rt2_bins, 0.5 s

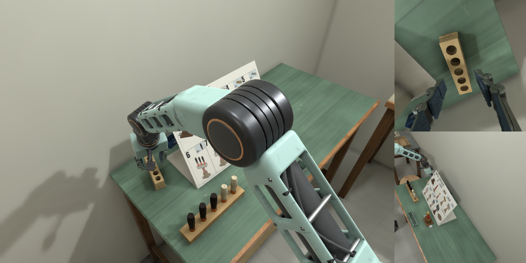R 685 -26 77, 33 -10 -94, 31 95 0, 58. Base. Camera 139 224 751, 56 -47 -69, -68 -73 -5

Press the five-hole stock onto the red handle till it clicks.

0 128 128 98 128 128 128 148 128 128 128
